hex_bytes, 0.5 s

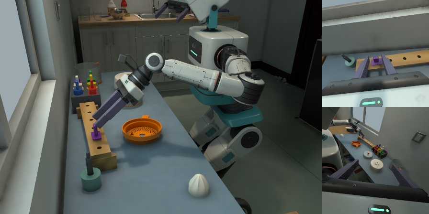R 35 208 1619, -51 42 -75, -85 -11 52, 128. L -202 416 786, -71 65 -25, -34 0 94, 46. Base. Camera 546, 0 43 90, 100 0 0

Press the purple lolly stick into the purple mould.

80080080080080080000070E800975800800800F3F800800800
